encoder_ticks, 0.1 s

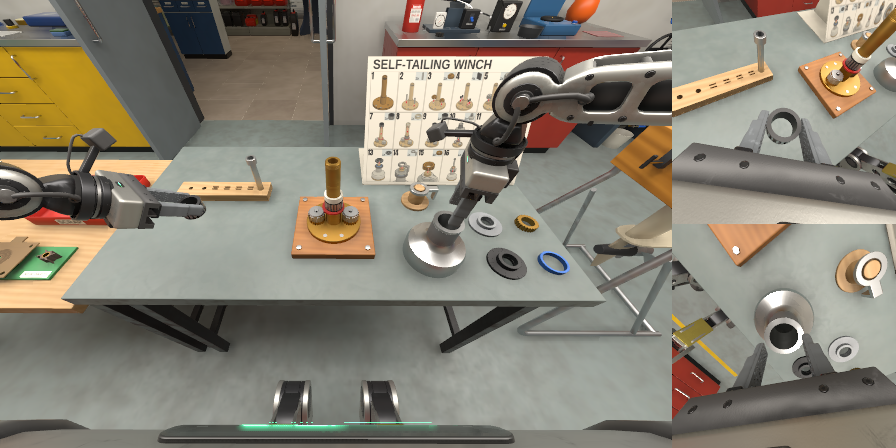R joints 115 52 -119 110 -79 76 -17, 418 -233 156, 0 0 -100, 94 -34 0, 49. L joints 87 91 -99 122 -84 33 -17, 432 292 156, 57 -48 -67, -65 -76 0, 42. Torso joints 382. Base. Head 0 50. Camera 117 0 470, 64 0 -77, 0 -100 0
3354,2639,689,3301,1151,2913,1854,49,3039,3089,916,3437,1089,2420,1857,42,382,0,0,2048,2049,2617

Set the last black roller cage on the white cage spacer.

3354,2639,689,3301,1151,2913,1854,49,3055,3016,954,3477,967,2456,2057,33,382,0,0,2048,2048,2617
